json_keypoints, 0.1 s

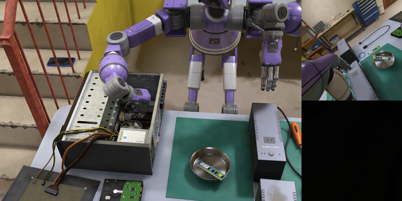R 513 -300 77, -13 -8 -99, -50 86 0, 13, tips 15 27 124, 15 66 125, 6 44 75, -10 40 66. L 551 176 309, 0 0 -100, -100 0 0, 96, tips 15 12 123, 21 -106 124, 4 -106 125, -13 -107 122. Camera 1593 -17 1194, -70 -15 -70, -15 99 -7
{"right": {"points": [528.0, -290.7, 195.8, 520.9, -314.2, 77.2, 504.1, -285.5, 77.2], "thumb": [15.0, 26.8, 124.3], "index": [15.4, 66.4, 125.2], "middle": [6.3, 43.8, 74.5], "ring": [-9.9, 40.2, 66.2]}, "left": {"points": [551.2, 176.4, 429.4, 493.0, 176.3, 309.4, 609.0, 176.5, 309.3], "thumb": [15.1, 12.0, 123.1], "index": [21.1, -105.7, 124.2], "middle": [4.0, -106.2, 125.3], "ring": [-12.5, -106.9, 121.6]}}

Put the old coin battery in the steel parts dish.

{"right": {"points": [529.3, -288.2, 182.5, 520.3, -313.1, 64.3, 503.4, -284.3, 64.2], "thumb": [15.0, 26.7, 124.4], "index": [15.2, 66.7, 125.2], "middle": [6.2, 43.9, 74.8], "ring": [-9.9, 39.7, 65.8]}, "left": {"points": [551.2, 176.2, 429.3, 493.0, 176.1, 309.4, 609.0, 176.3, 309.2]}}
